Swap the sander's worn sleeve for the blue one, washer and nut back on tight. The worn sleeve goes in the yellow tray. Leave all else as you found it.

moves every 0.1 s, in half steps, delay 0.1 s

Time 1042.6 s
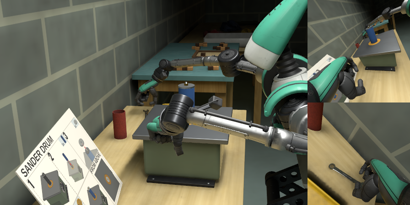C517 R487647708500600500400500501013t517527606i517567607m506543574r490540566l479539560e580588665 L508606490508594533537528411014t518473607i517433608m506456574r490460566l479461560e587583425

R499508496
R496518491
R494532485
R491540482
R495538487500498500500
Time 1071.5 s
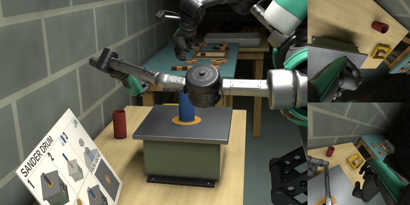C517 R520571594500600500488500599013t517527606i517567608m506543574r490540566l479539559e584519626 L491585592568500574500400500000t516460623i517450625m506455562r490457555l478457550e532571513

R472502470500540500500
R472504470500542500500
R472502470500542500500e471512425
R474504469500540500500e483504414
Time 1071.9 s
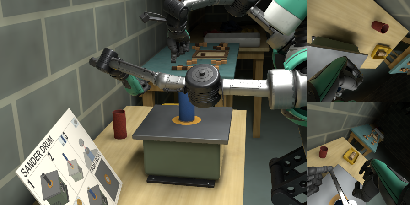C517 R515571589500600500514500599013t517527606i517567608m506543574r490540566l479539559e577521617 L491585592568500574500400500000t516460623i518450625m506455563r490457556l478458550e532571513

R474506471500540502500e488504404 Lt502482493
R478518477500540502500e488516412
R483530482500540502500e486526429
R489538488499534502500e484526454
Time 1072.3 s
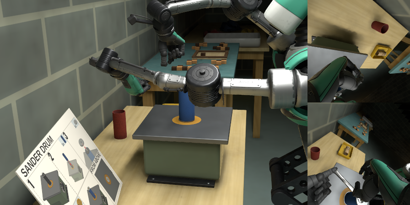C517 R510573583500600500541499591013t517527606i517567608m506543574r490540566l479539559e574523599 L491585592568500574500400500000t516460623i518450624m506455563r490457556l478458550e532571514

R495536495500524502500
R500526500500514500500
R502514501
hold
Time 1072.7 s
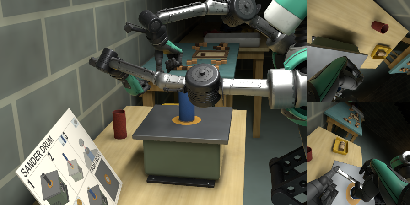C517 R508580582500600501558500582013t517527606i517567608m506543574r490540566l479539559e571528593 L491585592567500574500400500000t516460623i518450625m506455563r490457556l478458550e532571513

hold
hold
R500510498
R500520494
R500526494e490512509
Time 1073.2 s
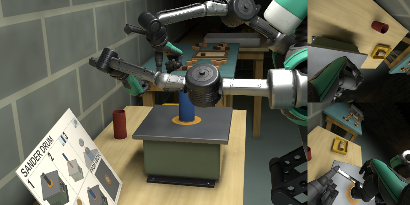C517 R508582581500600500558500581013t517527606i517567608m506543574r490540566l479539559e571529593 L491585592567500574500400500000t516460623i518450625m506455563r490457556l478458550e532571514

R501524496e491512513
R500522500e491510515
R500518500e494508510
R502510500
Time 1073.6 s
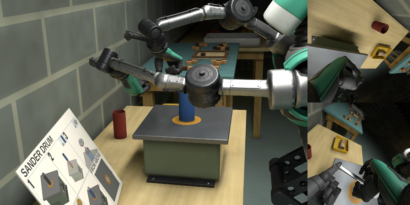C517 R508586581500600500558500582013t517527606i517567608m506543574r490540566l479539559e569531595 L491585592568500574500400500000t516460623i518450625m506455563r490457556l478458550e532571513

hold
hold
hold
hold
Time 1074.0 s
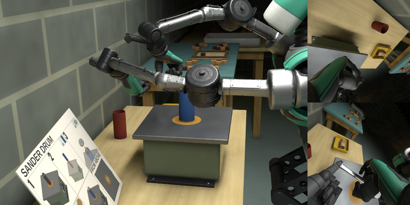C517 R508588581500600500558500582013t517527606i517567608m506543574r490540566l479539559e569531596 L491585592567500574500400500000t516460623i518450625m506455563r490457556l478458550e532571513

R500500500t500505500i500495500
hold
Ri500495500
Ri501495500
Ri500495500
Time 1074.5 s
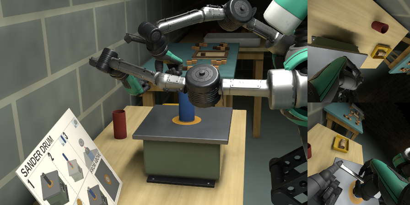C517 R508588581500600500558500582006t517532606i518562608m506543574r490540566l479539559e569531595 L491585592568500574500400500000t516460623i518450625m506455563r490457556l478458550e532571513

Rt500501500i500495500
Rt500502500i500500499
Rt500503500
Rt500504500
Rt500499500i500499500
Rt501501499i501496499m500500499
Rt501503497i501493497m500500497r500500497l500500497
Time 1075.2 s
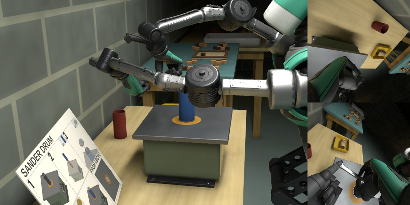C517 R508588581500600500558500582002t517534606i518560608m506543574r490540566l479539559e569531595 L491585592568500574500400500000t516460623i518450625m506455563r490457556l478458550e532571513

Rt501506497i501493497l501500497
Ri501494497m500500497r500500497
Rm500500497r500500497l501501498
Rt500502500i501497499m500500497l500500498
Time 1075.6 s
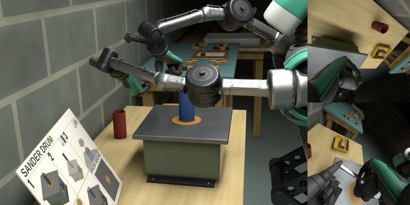C517 R508588581500600500558500582000t518535605i518559607m506543570r490540562l479539556e569531596 L491585592567500574500400500000t516460623i518450625m506455563r490457556l478458550e532571513

Rm500500497r500500497l500500498
Rm500501498r500501498l500501499
hold
Ri500496498l501499500
hold
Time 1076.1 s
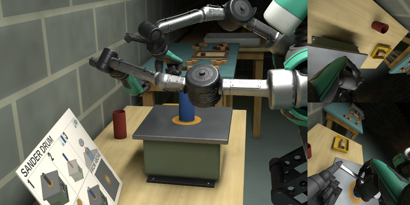C517 R508588581500600500558500581001t518535606i518559608m506544567r490541559l479540554e569531596 L491585592567500574500400500000t516460623i518450625m506455563r490457556l478458550e532571513

hold
Rl501499500
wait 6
Lt501490497i501508497
Lt500501500i500501500
Li500499500
Lt500502500i500499500
Li500498499
Lt500502500i500498500
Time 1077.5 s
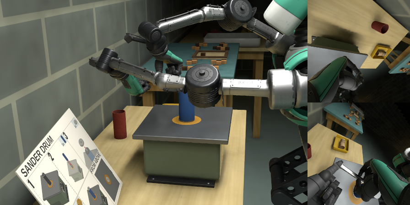C517 R508588581500600500558500582001t518536606i518559608m506544567r491541559l480538554e569531596 L491585592567500574500400500000t516462624i517448625m506455563r490457556l478458550e532571513

Lt500509500i499488500m500502503r500502503l500502503
Lt499515501i498480500m500501504r500501503l500501503
Lt499512500i497478499m500501508r500502506l500501504
Li498488500m500499505r500501504l501503504
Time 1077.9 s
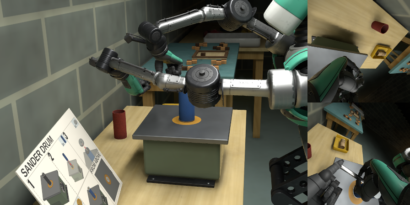C517 R508588581500600500558500582001t518535606i518559608m506544567r491541559l480538554e569531596 L491585592567500574500400500008t516470624i517438625m506456565r490458558l478459553e532571513

Lt500502500i500499501m500500506l501502504
Li500504501m500500504r500500502l501501503
Lr500500502l500499503
Li500502500m500500502r500500502l500500502
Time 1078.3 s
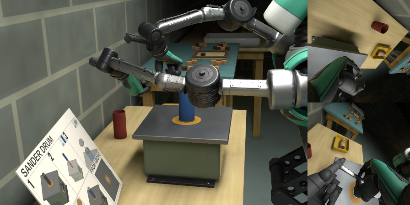C517 R508588581500600500558500582001t518535606i518559608m506544567r491541559l480538554e569531595 L491585592567500574500400500020t515477624i515428625m506456572r490459562l479461557e532571513

L500500494r500500502l500500502
L502500483e497504470
L504498466r500501501
L504498450500498500500r500501501
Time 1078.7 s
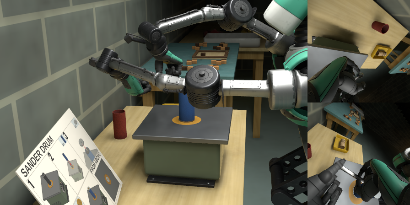C517 R508588581500600500558500582001t518535606i518559608m506544567r491541559l480538554e569531595 L491585591567500574500400500019t515477624i515429625m506456574r490459565l478461560e531572511

L505498439
L507496436500498500500
R498498500 L511492427500496500500
R493496504 L516488414500492500500
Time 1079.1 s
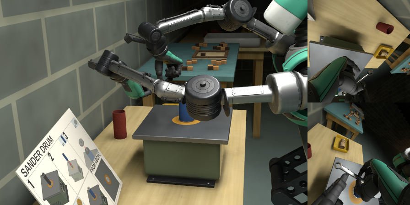C517 R508588581500600500558500582001t518535606i518559608m506544567r491541559l480538554e569531595 L492585580566500575500400500019t515477624i515429625m506456574r490460566l479461560e530576497

R491490504 L518484399500490500500
R491480504e499502488 L520480390500488500500e527510386
R498472507500496500500e508488492 L521480387500488500500
R505468511500484500500e517474510 L523480385500488498500
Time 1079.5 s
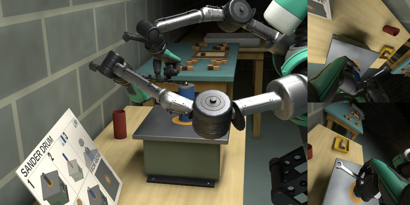C517 R506585581500600500558500582001t517535606i518558608m506544567r491541559l480538554e569531594 L495582558559500580500400500019t515477624i515429625m506456574r490460566l479461560e535580470

R512472516500476500500e516470531 L523478387500488498500
R512476516500476500500e514476540 L521480387500488500500
R509482512500482500500e508484533 L521480387500488500500
Re504492516 L521478386502488500500
